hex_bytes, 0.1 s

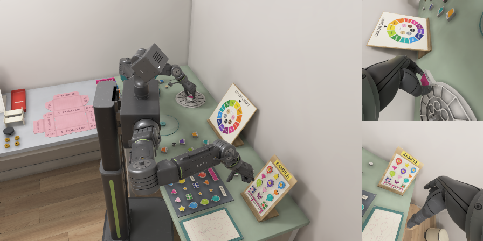R 279 961 817, 0 100 0, 100 0 8, 60, tips 13 -11 103, 13 88 104, 5 36 62, -9 33 56, -18 33 50. L 117 1175 1669, 19 95 23, -79 1 61, 17, tips 13 -19 104, 12 -59 105, 5 -38 53, -9 -36 47, -18 -35 43. Base. Camera 1265, 3 64 77, 100 -5 0

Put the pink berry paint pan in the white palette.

8027FB7FF8008008004208008008008008008008008008008008008008008008008108C18A48157FF843F8D800800800800800800800800800800800800800800800800800800
